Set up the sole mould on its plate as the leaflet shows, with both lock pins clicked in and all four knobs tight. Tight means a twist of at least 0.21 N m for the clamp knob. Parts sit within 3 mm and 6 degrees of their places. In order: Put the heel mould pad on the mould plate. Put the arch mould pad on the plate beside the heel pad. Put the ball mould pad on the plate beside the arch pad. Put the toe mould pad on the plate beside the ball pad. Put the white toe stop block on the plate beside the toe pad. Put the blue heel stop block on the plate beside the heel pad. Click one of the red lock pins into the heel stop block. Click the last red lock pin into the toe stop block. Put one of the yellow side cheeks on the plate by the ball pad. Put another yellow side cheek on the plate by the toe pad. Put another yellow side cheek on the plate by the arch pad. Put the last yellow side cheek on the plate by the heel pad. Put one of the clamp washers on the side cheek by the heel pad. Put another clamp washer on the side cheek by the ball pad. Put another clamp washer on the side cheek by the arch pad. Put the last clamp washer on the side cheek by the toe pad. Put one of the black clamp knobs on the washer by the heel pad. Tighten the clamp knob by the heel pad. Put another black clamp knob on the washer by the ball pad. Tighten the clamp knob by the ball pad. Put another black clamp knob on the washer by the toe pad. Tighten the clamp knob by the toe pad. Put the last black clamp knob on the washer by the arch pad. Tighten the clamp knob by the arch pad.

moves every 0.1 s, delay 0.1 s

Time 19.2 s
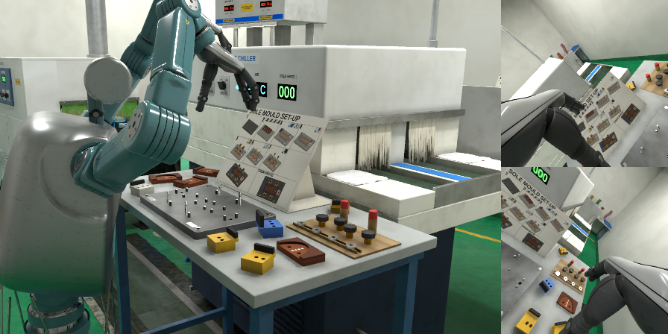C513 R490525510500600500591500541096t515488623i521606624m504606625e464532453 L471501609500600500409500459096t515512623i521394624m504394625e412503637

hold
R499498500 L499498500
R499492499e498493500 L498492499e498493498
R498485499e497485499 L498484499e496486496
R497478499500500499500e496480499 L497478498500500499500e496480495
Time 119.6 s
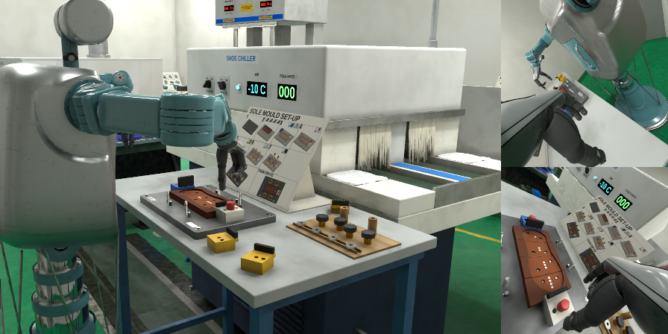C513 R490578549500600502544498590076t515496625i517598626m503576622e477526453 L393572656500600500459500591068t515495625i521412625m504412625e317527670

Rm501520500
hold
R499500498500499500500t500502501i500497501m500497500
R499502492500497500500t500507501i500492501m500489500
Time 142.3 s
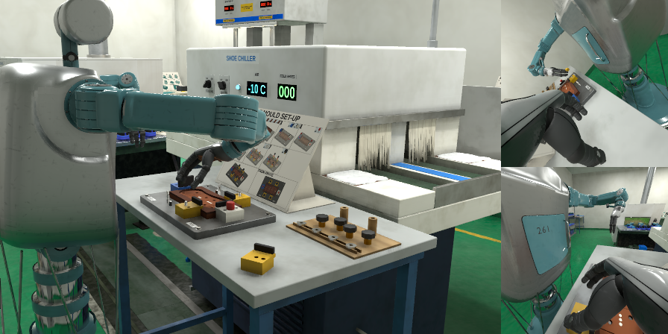C513 R461575556446576463443499582064t516507624i521586626m504586625e495527485 L405574661502600498444503583068t515495625i521412625m504412625e324528674

R523478464506498494500 L547508520495466496500
R526489457508497492500 L548508520495464496500
R527496456508497491500 L548508521494464497500
R527499456508497490500 L548508522493464497500e521501506
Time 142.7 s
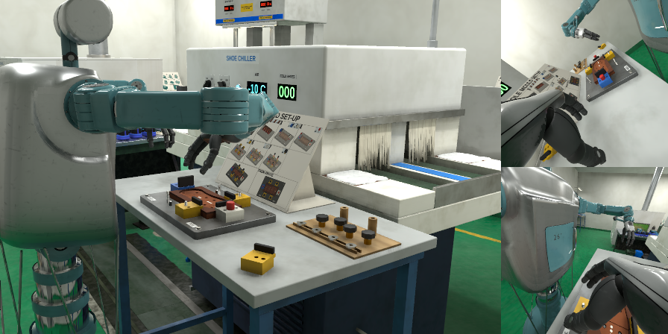C513 R471568541455584470440497580064t516507624i521586626m504586625e488525469 L425577670509599492412511546068t515495625i521412625m504412625e332530677

R527500455508497489500 L548508522492464497500e525500506
R527500454508496489500 L548508521491465497500e530500506
R528499455507496489500 L548508521491465498500e535501505
R528499456507497490500 L549508521491465499500
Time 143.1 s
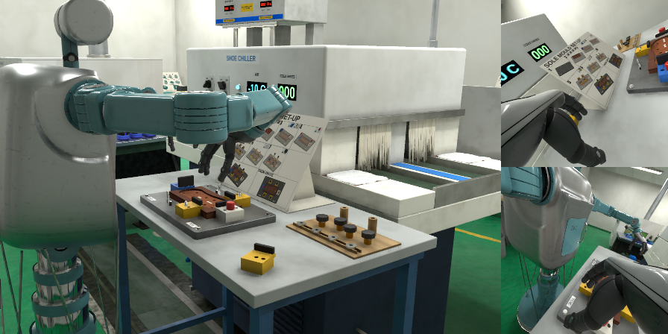C513 R483568523469593480436496577064t516507624i521586626m504586625e479526455 L445581679517598486401516495068t515495625i521412625m504412625e344530680

R528500455507497489500 L549508521490465500500
R527501455507497489500 L548509521489465500500
R527500455507497489500 L548509522488465500500
R528500455507497489500 L549509522488466501500
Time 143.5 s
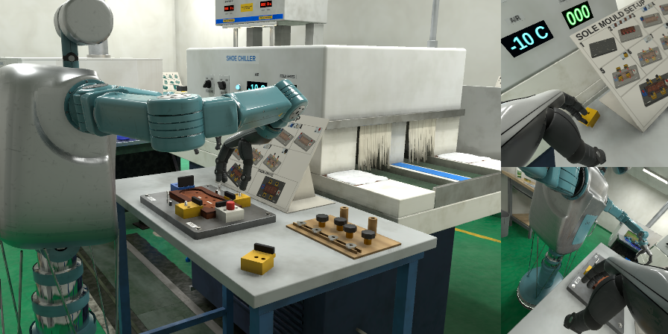C513 R496567505485598490433497574064t516507624i521586626m504586625e470527447 L466584688524595481416511446068t515495625i521412625m504412625e364532679

R527501456506498490500 L546509520490472501500
R526502458505498491500 L541510518494481501500e550504482
R522506465504498493500 L531512514497489501500
R516512476 L518512508499495500500
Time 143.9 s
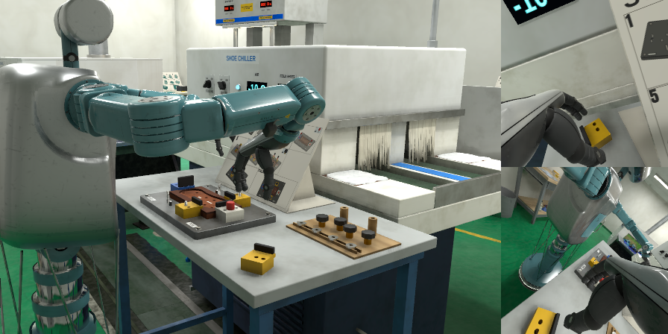C513 R508568487498600500431499572064t516507624i521586626m504586625e466527443 L484588696530593478439500420068t515495625i521412625m504412625e385535673

R509512487 L507512503
R504506496
hold
R500500500
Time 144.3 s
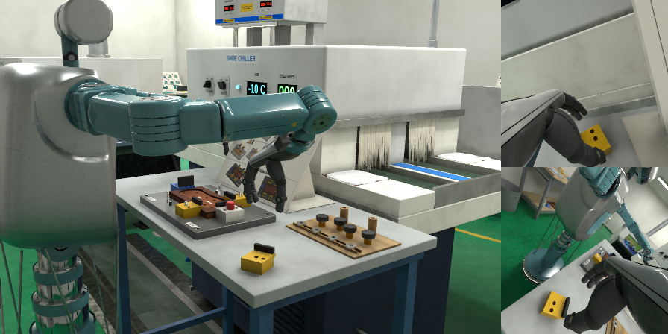C513 R511572482500600500430500571064t516507624i521586626m504586625e466527444 L487592698531593478442500419068t515495625i521412625m504412625e387536671

L500500501
hold
hold
L500505500
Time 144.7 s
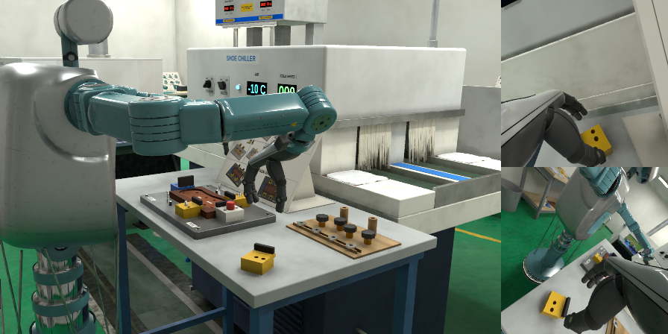C513 R511571482500600500430500571064t516507624i521586626m504586625e466527444 L487592698531593478442500419068t515495625i521412625m504412625e387536671

L500511500
L500517500
L500520500
L500520500
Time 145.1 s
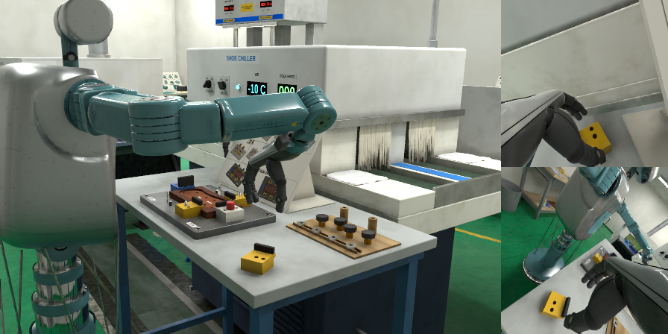C513 R511571482500600500430500572064t516507624i521586626m504586625e466527444 L487597698531593478442500419068t515495625i521412625m504412625e388540670

L500517500t500498500i500503500m500503500
L500513500t500492500i500509500m500508500
L500509500t500489500i500513500m500512500
L500505500t500489500i500512500m500512500
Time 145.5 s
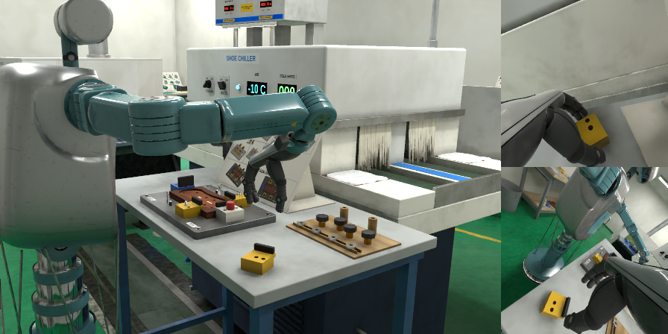C513 R511571482500600500430500572064t516507624i521586626m504586625e466527444 L487603698531593478442500419059t515491625i521417625m504417625e389543669

Lt500490500i500511500m500512500
Lt500500499i500501500m500499500
Lt500494499i500502499m500499499
Lt500488499i499505499m500500499
